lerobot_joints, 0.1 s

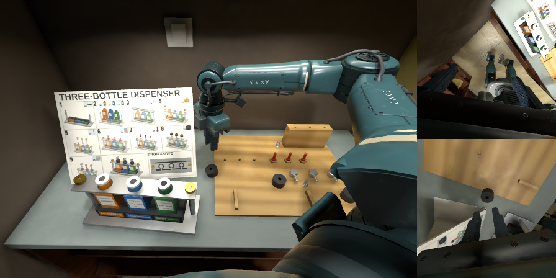R joints 91 61 -98 103 -91 83 -45, 452 -308 146, 0 0 -100, -100 7 0, 24. L joints -10 140 48 90 -36 110 -142, 331 253 542, 0 0 -100, 0 -100 0, 110. Torso joints 464. Base. Head -35 41. Camera 98 -49 550, 61 -43 -66, -58 -82 0
{"right_j1.pos": 91.0, "right_j2.pos": 61.2, "right_j3.pos": -97.7, "right_j4.pos": 102.9, "right_j5.pos": -90.9, "right_j6.pos": 83.2, "right_j7.pos": -44.6, "right_grip.pos": 22, "left_j1.pos": -10.2, "left_j2.pos": 140.5, "left_j3.pos": 48.3, "left_j4.pos": 90.4, "left_j5.pos": -35.7, "left_j6.pos": 110.1, "left_j7.pos": -141.7, "left_grip.pos": 100, "t1.pos": 464.1, "forward.pos": 0.0, "left.pos": 0.0, "turn_left.pos": 0.0, "pan.pos": -35.2, "tilt.pos": 41.3}

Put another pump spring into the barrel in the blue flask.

{"right_j1.pos": 89.0, "right_j2.pos": 69.1, "right_j3.pos": -97.6, "right_j4.pos": 100.6, "right_j5.pos": -91.8, "right_j6.pos": 81.6, "right_j7.pos": -51.2, "right_grip.pos": 22, "left_j1.pos": -10.2, "left_j2.pos": 140.5, "left_j3.pos": 48.3, "left_j4.pos": 90.5, "left_j5.pos": -35.7, "left_j6.pos": 110.1, "left_j7.pos": -141.7, "left_grip.pos": 100, "t1.pos": 464.1, "forward.pos": -0.2, "left.pos": -0.1, "turn_left.pos": 0.0, "pan.pos": -35.0, "tilt.pos": 41.3}
